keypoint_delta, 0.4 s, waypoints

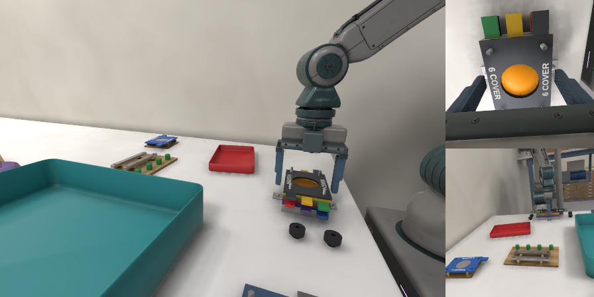R 177 186 405, 1 100 0, 95 -1 -32, 98. Base. Camera 231, 1 28 96, 100 -2 0

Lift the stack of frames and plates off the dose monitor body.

R500511500499500499500500501 B500500500
